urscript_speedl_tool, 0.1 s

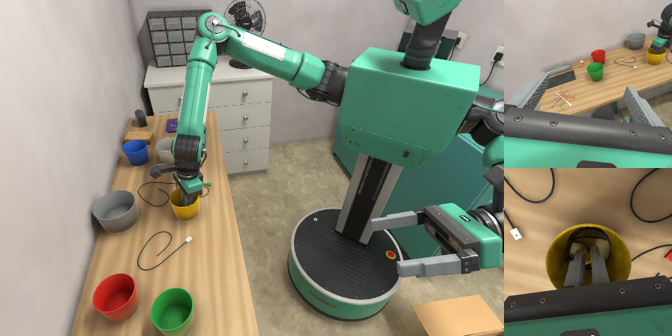R -206 657 596, -15 99 -9, -57 -1 82, 11. L 220 370 253, -96 27 0, 11 38 92, 110. Camera 693, 0 65 76, 100 0 0

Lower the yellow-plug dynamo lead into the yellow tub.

speedl(in_tool([0.000, 0.000, 0.000, 0.00, 0.00, 0.00]), a=5) # right
rq_move(254) # right
speedl(in_tool([0.000, 0.000, 0.000, 0.00, 0.00, 0.00]), a=5) # left
rq_move(0) # left
